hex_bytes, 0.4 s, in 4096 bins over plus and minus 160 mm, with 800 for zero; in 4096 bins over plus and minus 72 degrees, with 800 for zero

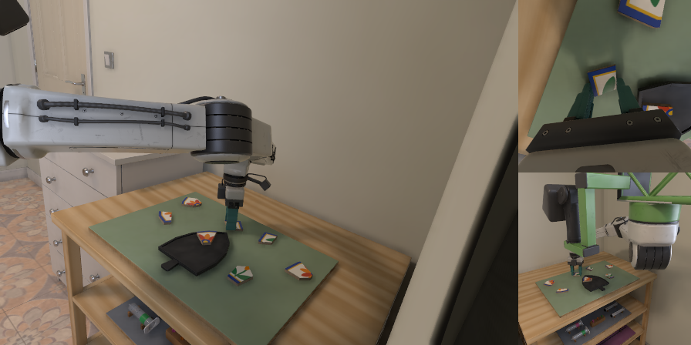R -25 440 779, 1 100 0, 14 0 -99, 43. Base. Camera 1270, 5 33 94, 99 -14 0

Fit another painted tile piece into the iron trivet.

77E8906CA8028016E1979800800800
